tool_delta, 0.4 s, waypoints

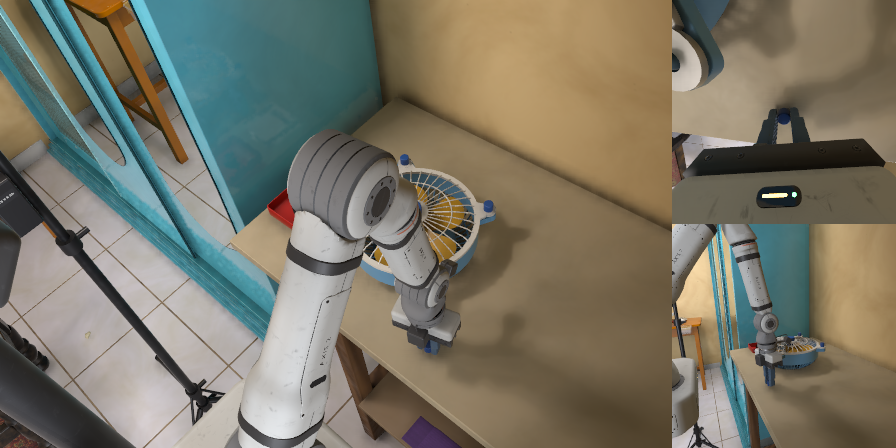R 2 1074 541, 0 100 1, 88 0 -48, 18. Camera 1095, -12 78 61, 99 16 0

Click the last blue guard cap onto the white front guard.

R532480391500500500482
